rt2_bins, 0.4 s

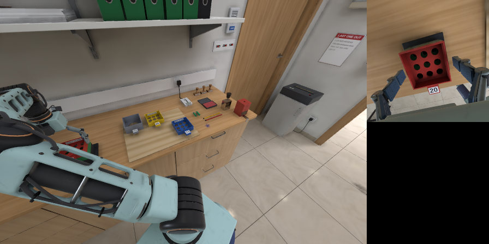R 622 123 111, 0 0 -100, -42 -91 0, 125. Base. Camera -28 70 597, 46 -58 -67, -78 -62 0

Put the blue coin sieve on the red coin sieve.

0 96 69 146 128 128 128 24 128 128 128
